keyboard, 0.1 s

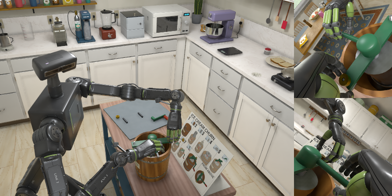R 58 907 930, 60 71 37, 61 -70 37, 34, tips 15 22 124, 21 71 125, 4 71 125, -12 72 122, -28 74 110. L 139 915 1049, 0 100 -1, 18 1 98, 42, tips 15 -19 124, 21 -75 126, 4 -75 125, -13 -75 122, -28 -77 110. Base. Camera 1946, 1 54 84, 100 -1 0

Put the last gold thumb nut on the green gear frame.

L> r7 s1
